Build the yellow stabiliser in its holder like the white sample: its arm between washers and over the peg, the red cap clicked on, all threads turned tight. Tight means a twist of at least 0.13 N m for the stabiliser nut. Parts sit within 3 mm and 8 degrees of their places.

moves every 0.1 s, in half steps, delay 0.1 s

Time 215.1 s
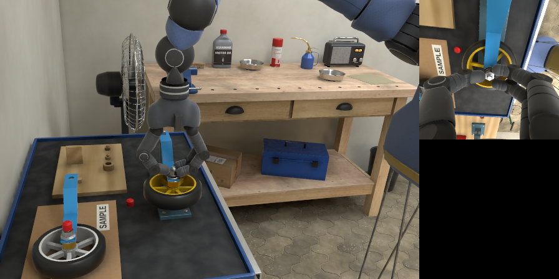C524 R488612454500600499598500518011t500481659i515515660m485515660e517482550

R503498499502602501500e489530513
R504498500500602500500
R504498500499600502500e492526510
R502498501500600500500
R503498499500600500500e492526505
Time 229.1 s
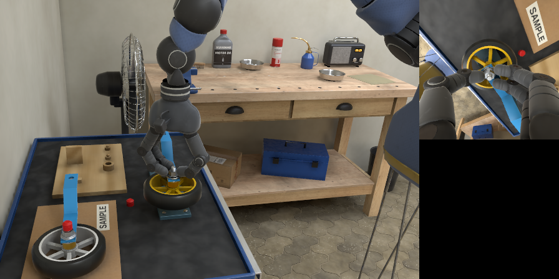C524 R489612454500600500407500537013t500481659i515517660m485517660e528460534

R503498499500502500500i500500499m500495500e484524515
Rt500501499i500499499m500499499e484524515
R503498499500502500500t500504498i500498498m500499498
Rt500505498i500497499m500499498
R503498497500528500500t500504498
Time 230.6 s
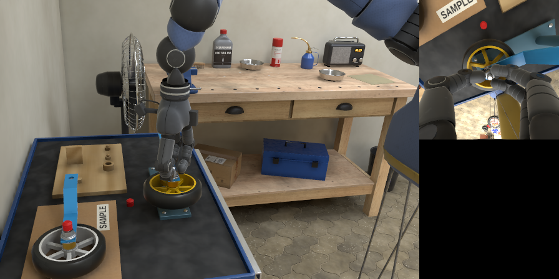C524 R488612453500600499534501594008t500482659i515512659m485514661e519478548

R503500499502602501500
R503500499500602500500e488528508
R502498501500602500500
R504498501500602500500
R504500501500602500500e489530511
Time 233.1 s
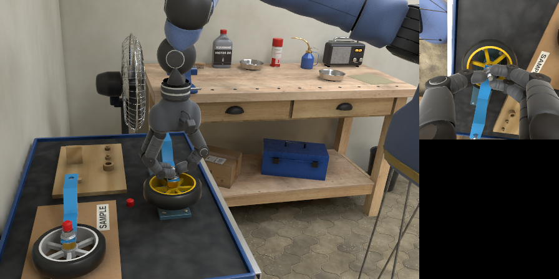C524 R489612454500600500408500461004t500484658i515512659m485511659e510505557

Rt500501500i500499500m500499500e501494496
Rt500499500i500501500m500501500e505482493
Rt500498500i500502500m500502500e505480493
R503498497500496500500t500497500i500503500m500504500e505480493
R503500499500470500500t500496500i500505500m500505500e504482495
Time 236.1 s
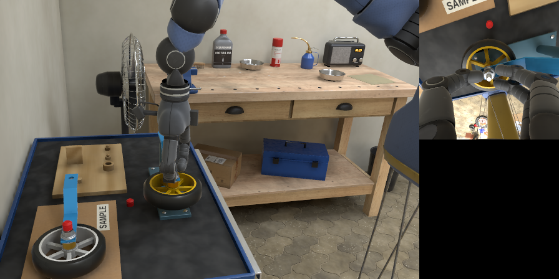C524 R488612454500600500503500600019t500479659i515520660m485520660e521472543

hold
R503498499t500501500i500499500m500499500
Rt500505500i500495500m500495500e493514506
Re490520509
Rt500505500i500495500m500495500
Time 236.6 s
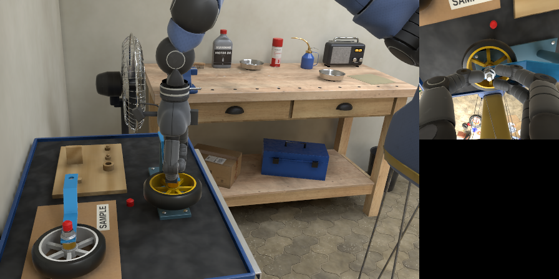C524 R488612453500600500500500600014t500481659i515518660m485517660e522471543

R503498497500502500500t500499499i500495500m500495500
Ri500495500m500495500
R503498499500502500500i500494500m500494500
Ri500494499m500494499
R503500497500508500500i500494499m500494499
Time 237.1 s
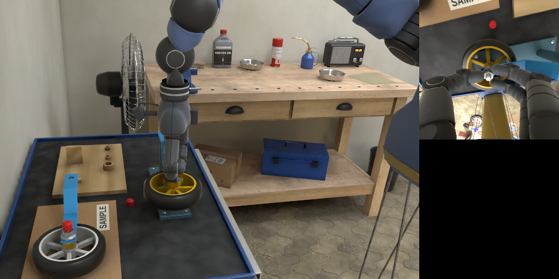C524 R488612454500600500502500600012t500479659i515513661m485513661e521473544

R503500497500542500500t500503499i500498499m500498499
R501500496500578500500t500505498i500497498m500497498
R501500498499596502500t500507497i500496497m500496497
R501500498501600503500t500508496i500495497m500494496e486532514
R503500499500602500500
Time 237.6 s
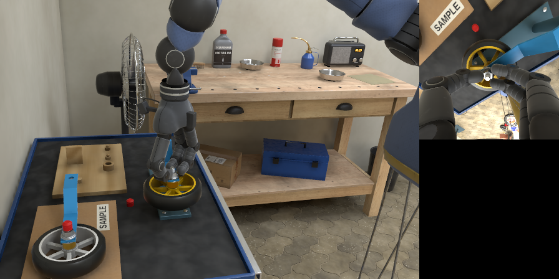C524 R488612453500600499553501584011t500479660i515513661m485512661e519477547

R503500499500604500500m500494497e488530510
R503500499500602500500
R503500499500602500500
R502500501500602500500e488532510
R503500499500602500500
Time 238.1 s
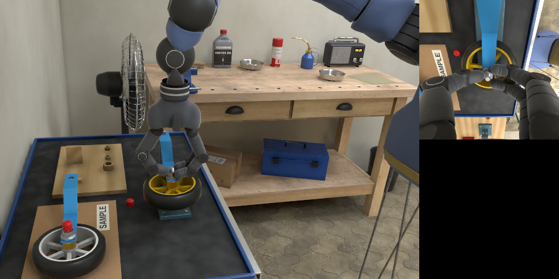C524 R488612454500600499600500509011t500479659i515513661m485513661e516485551

R503500499502602501500
R503500499500602500500e491528507
R504500501500602500500
R504500501500602500500
R504500501500602500500e491528507
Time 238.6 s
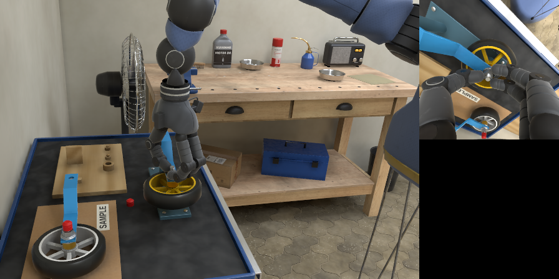C524 R488612454500600500567500426011t500479659i515513661m485513661e514491553

R502500501500602500500
R503500499502602501500
R504500501500604500500e492528504
R504500501500602500500
R504500501500602500500
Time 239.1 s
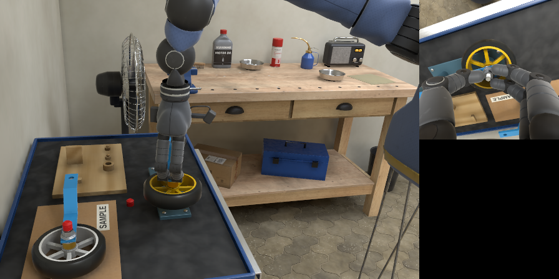C524 R488612454500600500481500402011t500479659i515513661m485513661e512497555

R504500500500602500500e493526506
R504500500500602500500
R504500500500596500500
R504500500502562501500e495514502
R503500499502524501500
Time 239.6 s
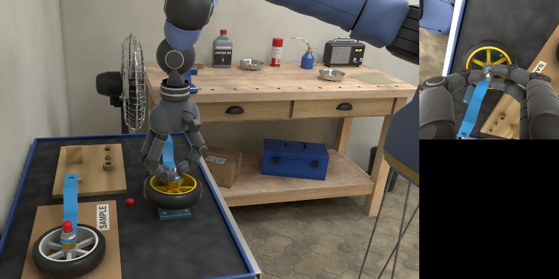C524 R489612454500600500413500451011t500479659i515513661m485513661e511503557

hold
hold
Re501496503
R504500500500498500500t500505497i500497497m500497497e504486500
Rt500501499i500503499m500503499e505480498
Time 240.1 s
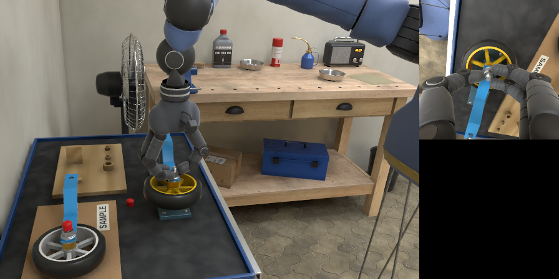C524 R489613454500600500411500455011t500479659i515513661m485513661e511502556

R504498500500492500500t500498499i500508499m500508499e506480496
R503498499500458500500t500497500i500508500m500508500e505482498
R505498498500424500500m500508500
R505496498500404500500m500503500e505482498
R505496498500400500500
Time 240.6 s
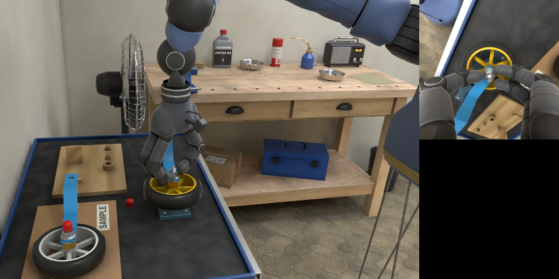C524 R489613454500600500434500425022t500477659i515522660m485522660e512496555

R504496500500398500500m500499500e507478494
R506498500500398500500i500499500
R506496502500398500500e508478496
R505498504500400500500
R503496503500404500500e502498505
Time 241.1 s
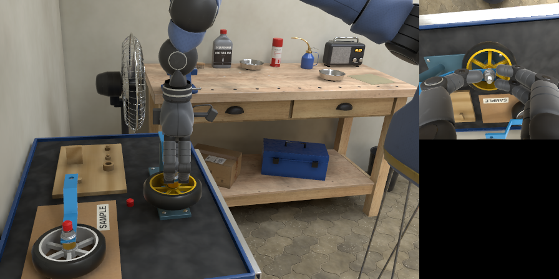C524 R490613454500600500520500402022t500477659i515521660m485522660e514490553

R503496503500410500500
R500498504500410500500
R499496502500406500500e507482494
R500498500500428500500
R501496498500466500500
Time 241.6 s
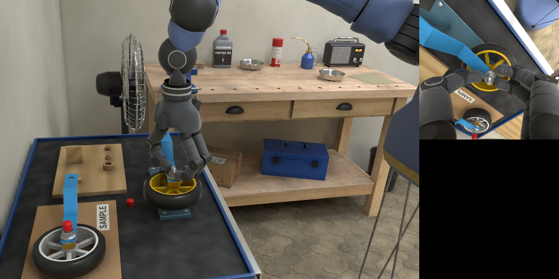C524 R489613455500600500586500449022t500477659i515521660m485522660e516487553

hold
hold
Rt500501500i500499500m500499500
Rt500505500i500495500m500495500
hold
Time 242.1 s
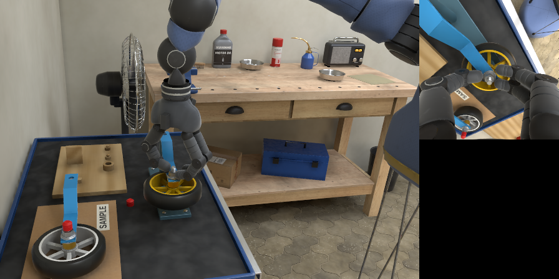C524 R489613455500600499590500456021t500477659i515521660m485521660e516486553

R503498499t500504500i500495500m500495500
Rt500503500i500495500m500499500
Rt500499500i500495500
Ri500495500m500500499
Ri500495500
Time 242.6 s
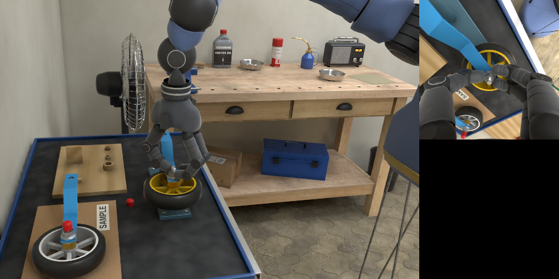C524 R489613455500600499590500456012t500481659i515513660m485519661e516486553

Ri500495500
Rt500504498i500498499m500497499
Rt500511494i500494495m500491496
Rt500517490i500490492m500486493
Rt500517490i500489493m500484492
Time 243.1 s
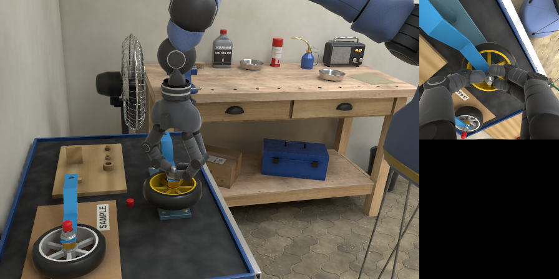C524 R489613455500600500590500456008t500482658i515506657m485519660e516486553

R505498498502512501500t500518489i500492496m500482491
R505498498502530501500i500495499m500480490
R506498496499544502500t500518489m500479490
R506498496499548502500e494514504
R506498496500548500500t500518488i500496499m500478489
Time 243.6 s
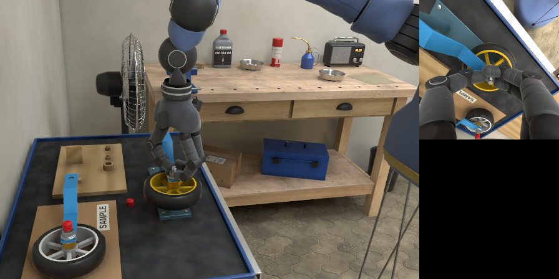C524 R489612455500600500577500437003t500484659i515498654m485521661e516487554

R507500494500548500500
R505500493500550500500
R505500493500550500500t500519488i500496498m500477488e495512496
R505500493500550500500
R507500494502548501500
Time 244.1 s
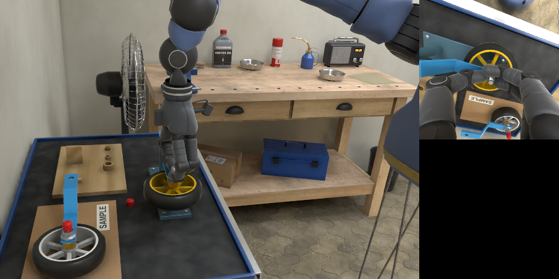C524 R490612455500600500543500410002t500484659i515497655m485521662e515490554

R507500494500548500500
R505500493500550500500
R505500493500550500500
R505500493500548500500e495512496
R503500493500548500500
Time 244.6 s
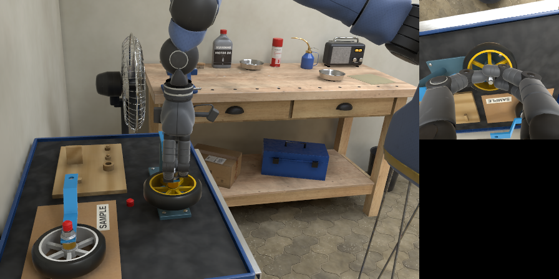C524 R490612454500600500500500400002t500484659i515497655m485521662e513493555

R503500493500550500500
R503500493500550500500e495512496
R503500493500550500500e502488490
R502500494500538500500e505478487
hold
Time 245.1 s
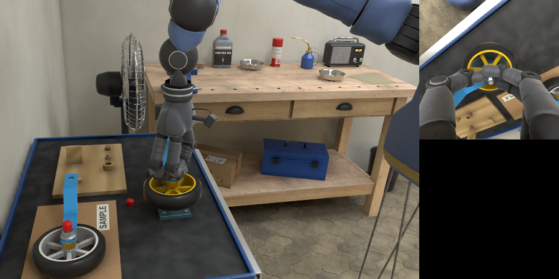C524 R490612453500600500458500409002t500485659i515497655m485521662e513493554

hold
R503500497500502500500t500518488m500480489
Rt500509495i500498499m500488495
Rt500499500i500501500m500499500
Rt500498500i500502500m500502500
Rt500497500i500503500m500503500
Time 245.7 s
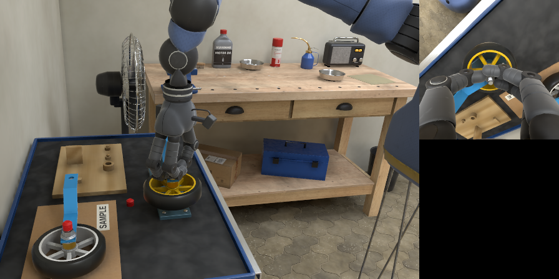C524 R490612453500600500454500411003t500484660i515498655m485520662e514491553

Rt500496499i500504500m500506500
Rt500492500i500515502m500510500
Rt500492500i500519504m500505499
Rt500496500i500517504m500499499
Rt500500499i500511503m500494499
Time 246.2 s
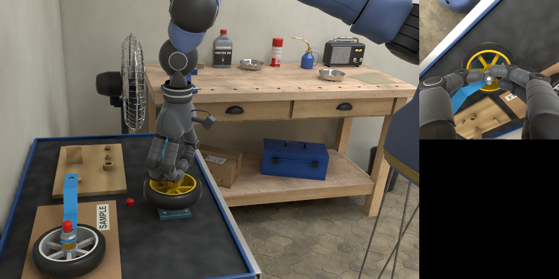C524 R490613453500600500454500411023t500475659i515513658m485528661e514491553

Rt500502499m500494499
hold
Rt500501500
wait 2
R503496499500478500500
R504496501500458500500
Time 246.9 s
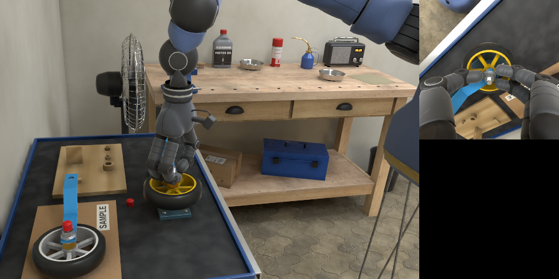C524 R490613453500600500454500411022t500477658i515521659m485522660e514491553

R504498501500468500500
R503498499499488502500
hold
R503496499
Rt500504501i500497501m500496500
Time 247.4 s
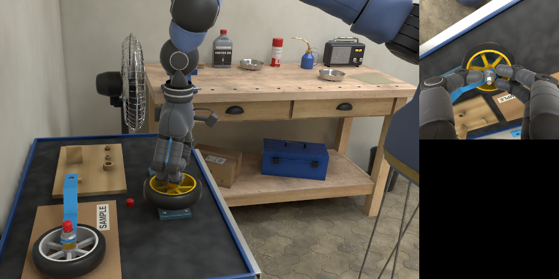C524 R490613453500600500473500404022t500477658i515521660m485522660e514490553

Ri500496501m500495500
Rt500505500i500495500m500495500
Rt500504500i500495500m500495500
Rt500504500i500495500m500500499
Rt500499499i500495500m500500499
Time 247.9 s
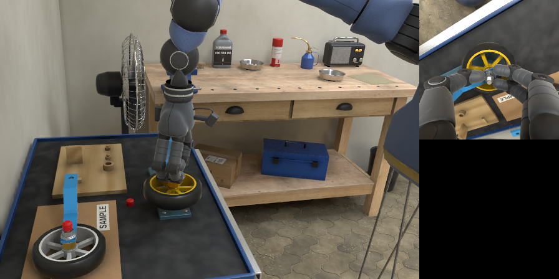C524 R490613453499600500473499404013t500481659i515515660m485518661e514490553

Ri500495500
Ri500495500
Ri500495500
Rt500507497i500496497m500494497
Rt500514493i500492494m500489495
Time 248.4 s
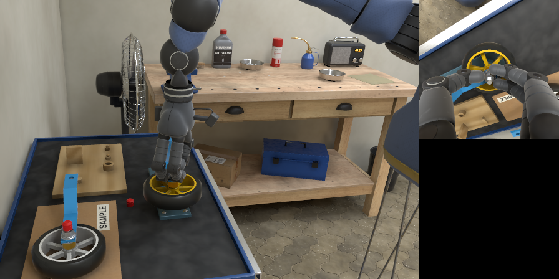C524 R490613453500600500473500404011t500480658i515508660m485519660e514490553

Rt500518490i500489492m500484492
R503498499500502500500
R503498497502516501500t500516491i500494497m500481491
R502498494503534499500i500496499m500480490e496508494
R502500494501542498500t500516491i500496499
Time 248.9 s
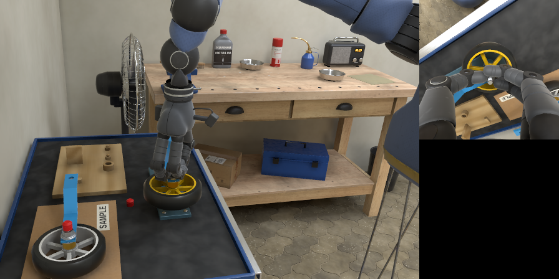C524 R490612453499600500465500406001t500486658i515499654m485520661e514491553

R502500494500544500500i500495498m500478489
R502500494500544500500t500517490e496512500
R502500494500544500500
R502500494500546500500
R503500493500542500500
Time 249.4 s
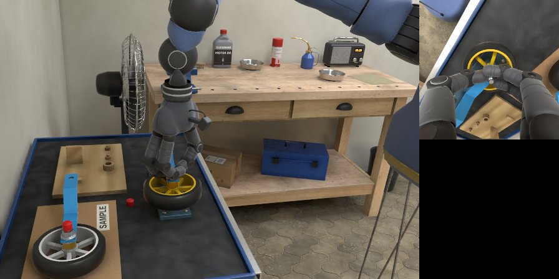C524 R490612453500600500432500426000t500486658i515498655m485518661e513492553

R503500493500526500500
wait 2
Rt500513493i500496498m500485492
Rt500504498i500499500m500494498
Rt500499500i500501500m500501500
Rt500498500i500502500m500502500
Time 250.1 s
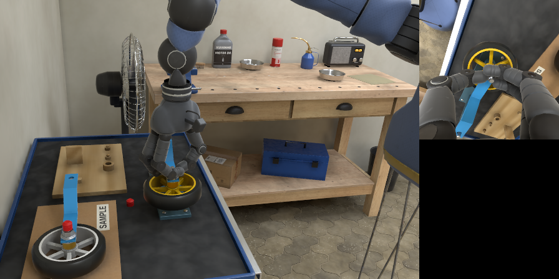C524 R489612453500600500422500438000t500486658i515499655m485518661e513494554

Rt500497500i500504500m500504500
R503500497t500496499i500505500m500505500
Rt500490501i500518503m500510500
Rt500492500i500518504m500507500
Rt500496500m500501499
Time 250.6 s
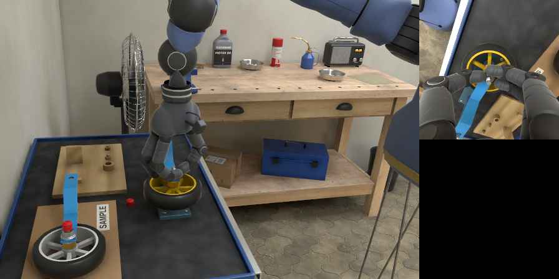C524 R490613452500600500422500438011t500480658i515505656m485523661e513495553

Rt500501500i500508502m500496499
hold
hold
hold
R494476500502496501500t500497500i500504501m500502500
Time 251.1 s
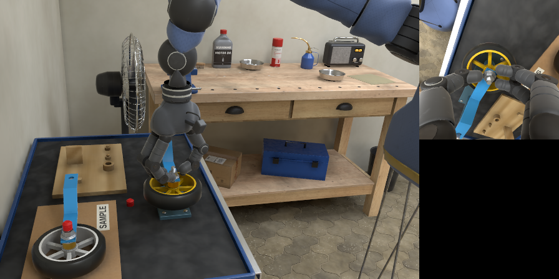C524 R490613452500600500422500438022t500477659i515521659m485523660e513495553

R480458501502490501500e509476499
R451456505500482500500e508476496
R422472509500474500500e502488490
R408500511500470500500e494504481
R411528509500468500500e488520476
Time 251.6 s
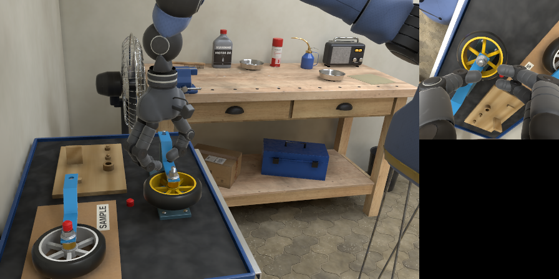C524 R480605454500600500430500429027t500474659i515524660m485524660e514490552

R435560508501468503500e483534477
R462580505501470503500e480546480
R485576501499470502500e484540486
R497558501499470502500
R503536499499478502500
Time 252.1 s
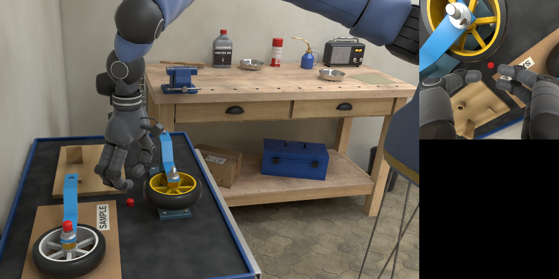C524 R464621456501600500453501412028t500474659i515524660m485524660e511497547

R505524498499488502500
R503512497
R503506499
hold
hold
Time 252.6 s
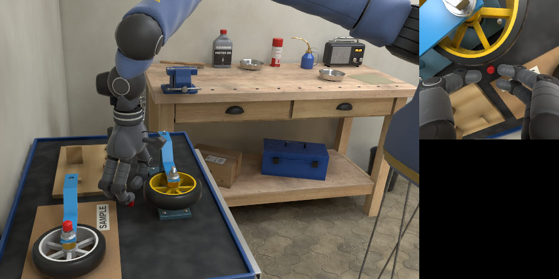C524 R464627456500600500463500407028t500474659i515524660m485524660e510500546

hold
hold
R505514498
R506530496
R505532498
R503520497
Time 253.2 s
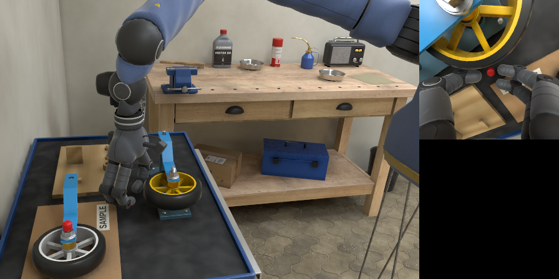C524 R464631455500600500462500407028t500474659i515524660m485524660e509502546

R503510499
R503502499
hold
R503502499
hold
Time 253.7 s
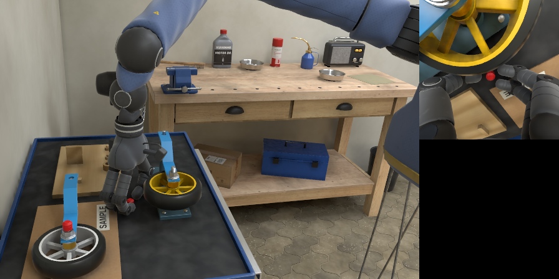C524 R464634455499600500462499407027t500474659i515524660m485524659e508504546

Rm500501502
Rt500506500i500496500m500498502
Ri500495500m500497502
Ri500495500m500496501
Rt500503500i500495500m500496501
Rt500502500i500495500m500496501
Rt500502500i500495500m500495500
